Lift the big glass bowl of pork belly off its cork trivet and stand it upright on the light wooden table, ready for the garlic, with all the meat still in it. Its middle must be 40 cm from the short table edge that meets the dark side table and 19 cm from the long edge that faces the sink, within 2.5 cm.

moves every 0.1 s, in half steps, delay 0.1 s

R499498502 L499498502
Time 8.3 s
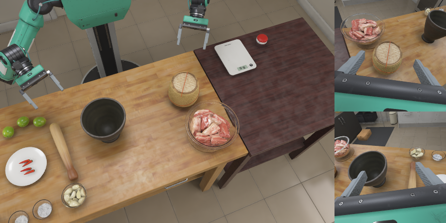C563 R390756393563546438429502429110e308806457 L533763469484556419402503521110e566737603

R512498501503500500500 L504502495
R530500501506502499500 L511506486504498501500
R554504499511502499500 L523512475506496502500
R574508500515502497500 L530516465508496503500
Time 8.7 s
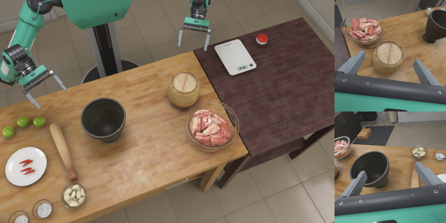C563 R394756393563548439429504430110e311805455 L535764467484558420402502520110e567738601

R591508501518504496500 L536520457510496503500
R600510502520506498500e593496446 L539520454510496503500
R603514502521506499500e602498451 L541522451510494503500
R603516502521506499495 L541522451510494503495
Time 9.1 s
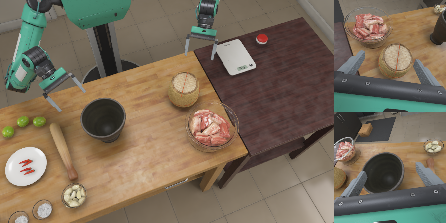C563 R415759392562555444427515434110e326804444 L543769457485563424402498517110e571745591

R603518502521506499500 L540520453510494503500
R601518501521506499488 L540520453510492503490
R601520501521506496500 L541522451510492503500
R601522501520506498488e580484482 L541522451510494503488
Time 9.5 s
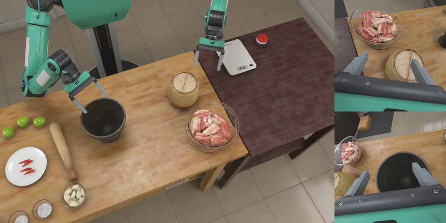C563 R438763392560563451424526441097e348802436 L553774446487569429401493512097e574752577

R601524501521508499500e572474480 L540520450512494501500
R598522501521508499488 L540520450512492501488
R598526501521508499500 L538522451510492503500
R598526501520508500489e575476493 L540520453510494503489
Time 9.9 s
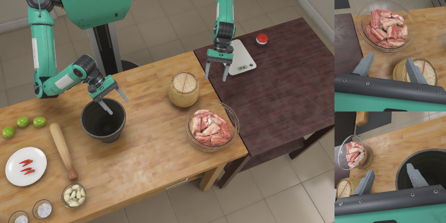C563 R461769392558571459421536450073e365798433 L562779434488575435401490507073e574757563

R598528501520508500500e566466491 L541520451512494501500e493508431
R598530498520510500492 L540520450512492501492
R598532498520510500500 L538520451510492500500
R597532500520510500496 L538520451510492500496
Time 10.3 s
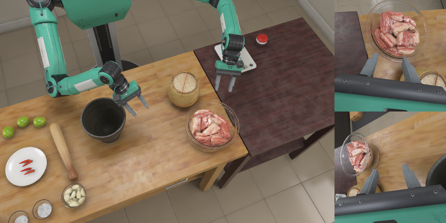C563 R484776391554577467417541462054e382792432 L571784423489580441401487501054e573759549

R597534500518510499500 L540522453512492501500
R595536499518510499500 L540520450510492500500
R591538498519510502500e577456515 L538520451510492500500
R588540498519510502500e569442509 L537518453509492502500
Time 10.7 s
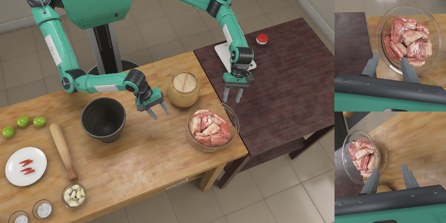C563 R506784391551582475414545475050e400786435 L581790412491584447401486495050e569760534

R577538497516510502500e558438507 L532518459507492501500
R562534498514508501500e554442509 L526514464508494499500
R545526497510506500500e545450510 L519510472506496499500
R531520496508506499500e536462513 L513506480503496500500
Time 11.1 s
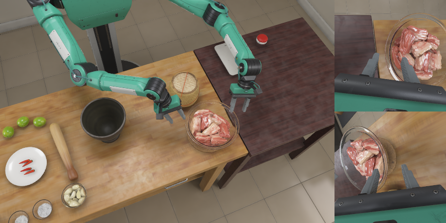C563 R523793391547586482412545486050e413774437 L588794403492588452402485489050e563758519

R517512498 L507504491
L501498498501498498500
hold
R494498501500500500500
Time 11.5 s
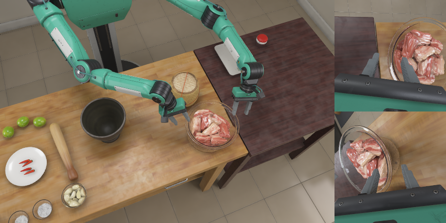C563 R526795390547587483412545489050e418769439 L590795400493588454402486487050e561757514

hold
hold
hold
L496496502
R495494503 L493494502
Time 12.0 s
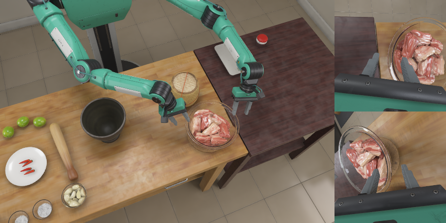C563 R526795390546587483411545489050e418769439 L590795400493588454402486487050e561757514

L492494504
R495496503
hold
hold
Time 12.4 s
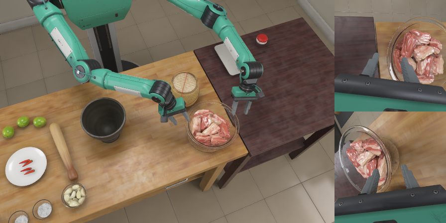C563 R526795390547587483411545489050e418769439 L590795401493588453402486487050e561757514

R506514499 L495516493
R515532497500500500495 L494534485500500500495
R524542496 L493546479
R523542493498500499488 L493546479500500500493
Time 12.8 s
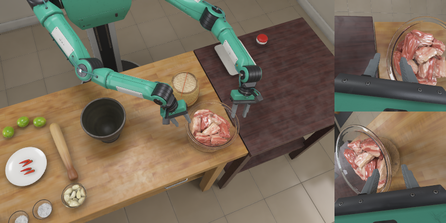C563 R529800390546587483411545489050e420769440 L589800398493588454402486487045e560758512

R519538495 L492540481
R514532496500500500487 L494532485
R510522497 L494524488
R506514499 L493518492
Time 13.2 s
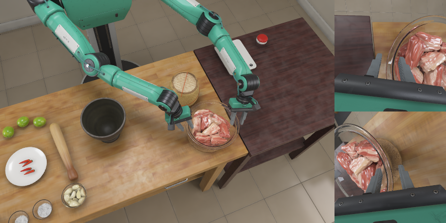C563 R534809388546587484411545489037e427765445 L589809394493588454402485487038e555761506

R500508503
L496498502
hold
R492496504498500499463 L496496502498500499462
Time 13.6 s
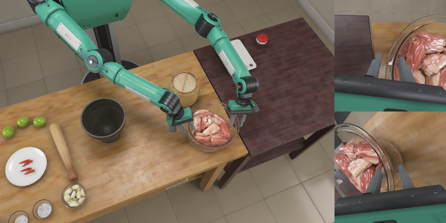C563 R535811387546587484411545489037e431762448 L588811393493588454402486487038e554762505

hold
hold
hold
hold
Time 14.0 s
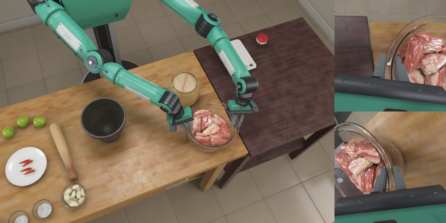C563 R536810388547587483412545487016e430763448 L588811392492588453402485489020e554762505

hold
R489488501 L502488504
R488476503 L502476504
R486462502 L499462504
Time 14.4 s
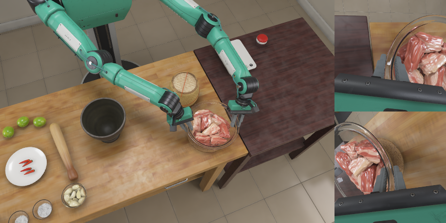C563 R536810388547587483412545487016e430763447 L588811392491588453402484489020e554762504

R483450502 L496448505
R479446504 L491446505
R476454504 L491456505
R480460502 L495470503
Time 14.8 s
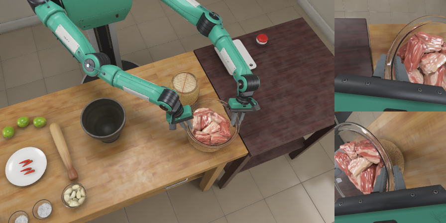C563 R534804387547587484412545487016e427764445 L586805392491588454402484489020e555759505

hold
hold
hold
hold
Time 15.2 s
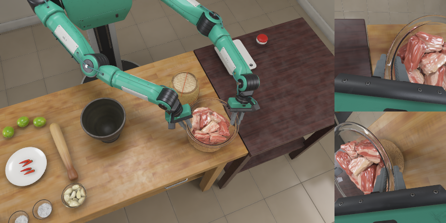C563 R534803387547587484412545487016e426763444 L586804392490588454402484489020e555759505

R474476497500502500500 L489480504498492493500
R460474489501498498500 L473478505499488494500
R443474478501492498500 L456476504499484494500
R433476472500490500500 L443476501498482493500
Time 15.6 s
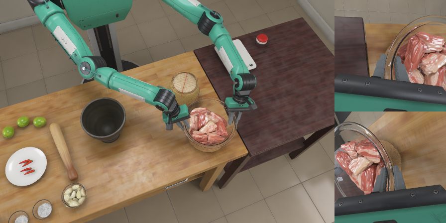C563 R530802385548587486412545484016e423765441 L582803392492589454402484485020e556759507

R420476465500486500500 L430478501497478495500
R413476462502484501500 L419480502498476496500
R408478458502482501500e457504474 L412480502499474494500
R408480455501482498500e457504477 L410482501499474494500
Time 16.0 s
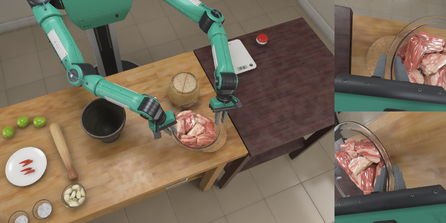C563 R514800378549587492415545472016e411769434 L565802391499589453405484472020e558761511

R409484457501482498500e457498477 L410484501498474496500
R411484458500482500500e460490476 L410486501498474496500
R413486459500482500500e465488480 L412490502501474496500
R414490460500482500500e469484481 L410494501501474496500
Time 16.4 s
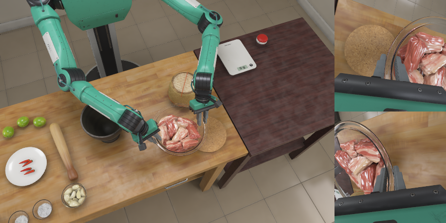C563 R497801368550587501421546458016e401772429 L545802390507588454411484457020e557763509

R420496462500484500500e472480483 L415500502501476496500
R426502465500486500500 L423508501499478494500
R441510474500490500500 L440516501499482494500
R455516483497494500500 L459522503501488496500
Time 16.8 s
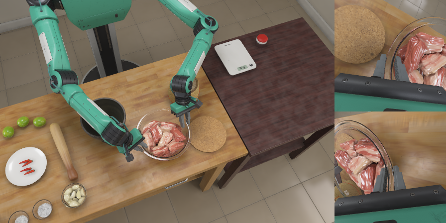C563 R483805361549587509428546448016e393771426 L526806389514588455418484444020e552765503

R472516491 L481520505501492496500
R484510495 L494516508501494496500
R490504500500502500500 L501510508
R490498500 L502506507
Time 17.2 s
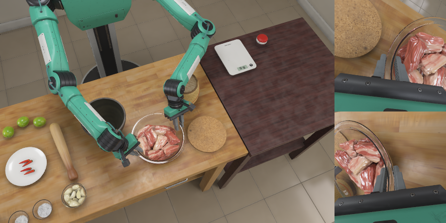C563 R479812359549587510430545445016e391773426 L522813389515588455420484442020e549769501

R491498498 L503504505
R491502498 L505508504
R492502497 L506510502
hold
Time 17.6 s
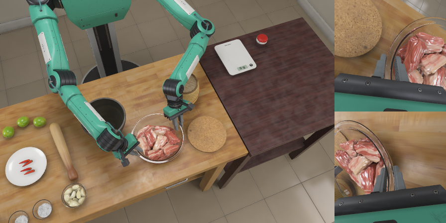C563 R479812359550586509431546445016e391773426 L521813390515587454421483442020e549770501

hold
R495506493500504503521 L506506502507496495517
R495504493 L506502502
R497496498 L504498501505498497500
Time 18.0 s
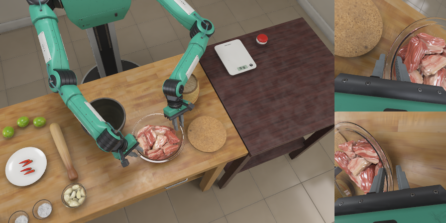C563 R478813358549587509430546445036e392773426 L522814390517588455421484441034e549770501

R496484505 L498486503
R491476505 L495474509
R485466503 L494464513
R478454498 L495454516
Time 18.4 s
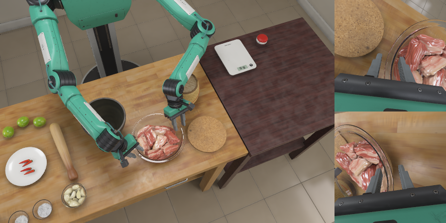C563 R478810358549587509429545446037e391773425 L522811390517588456421486440037e549769501

R475444496500500500518 L494444518500500500517
R472436493 L492434519
R471430495500500500531 L491428521500500500528
R476434499 L492432519
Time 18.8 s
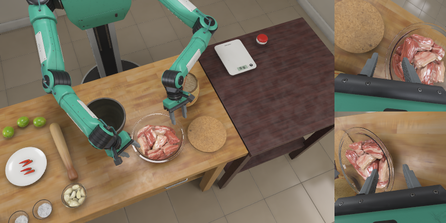C563 R472798356549587508429545446065e387769423 L521799394518588456421486440064e551764502

R481442498 L495442516
R487454497 L497456510
R490466500 L498466506
R493482502 L496480505
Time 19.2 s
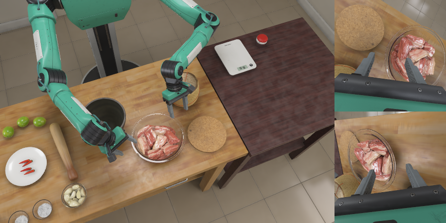C563 R469787355549587508429545446069e384764421 L520788397518588456421486440068e553759502

hold
R498498503
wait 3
R499498504 L499498502
hold
hold
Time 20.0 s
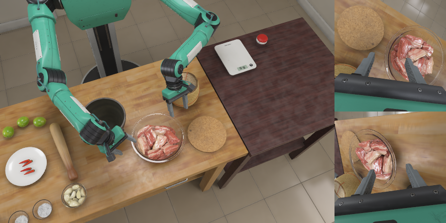C563 R469786355549587509429545446069e384763421 L520786397518588456421486440068e553758502

L500498503
hold
hold
hold
hold
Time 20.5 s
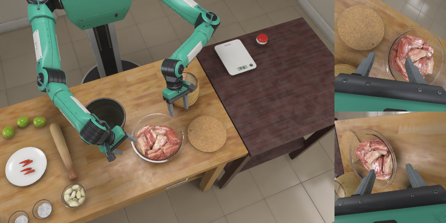C563 R469786355549587509429545446069e384763421 L520786397518588456421486440068e553758502

hold
hold
hold
hold
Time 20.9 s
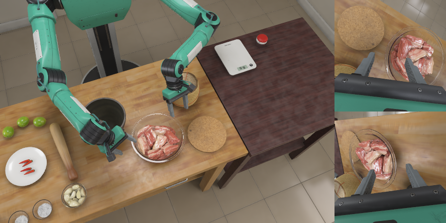C563 R469786355549587509429545446069e384763421 L520786397518588456421486440068e553758502

hold
